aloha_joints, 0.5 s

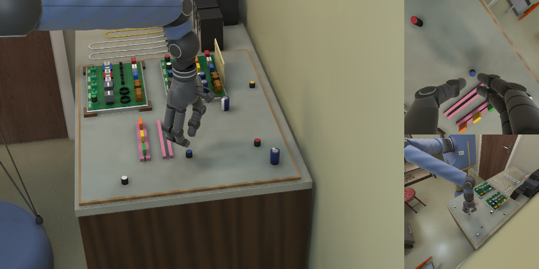R joints 114 38 -126 96 -69 17 -88, 813 -298 78, -2 0 -100, -59 -80 1, 22, tips 0 -23 177, 15 21 178, -15 22 178. Torso joints 607. Base. Camera 878 -1715 1112, -1 81 -59, 100 0 -3
[1.989, 0.664, -2.191, 1.678, -1.196, 0.298, -1.541, 0.14, 0.000, -0.023, 0.177, 0.015, 0.021, 0.178, -0.015, 0.022, 0.178, 0.607, 0.000, 0.000, 0.000]

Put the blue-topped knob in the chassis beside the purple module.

[1.989, 0.658, -2.209, 1.664, -1.177, 0.291, -1.548, 0.14, 0.000, -0.023, 0.177, 0.015, 0.021, 0.178, -0.015, 0.022, 0.178, 0.607, 0.000, 0.000, 0.000]
